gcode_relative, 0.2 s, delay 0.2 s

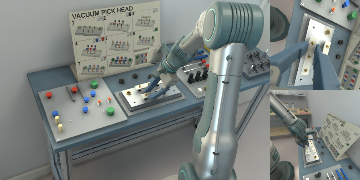R 508 -150 47, 25 30 -92, 97 -8 24, 21. Camera -151 403 824, 60 -44 -67, -51 -86 11

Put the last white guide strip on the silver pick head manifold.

G91 G1 X-1.0 Y0.7 Z0.6 A0.0 B0.0 C0.0 S36.0
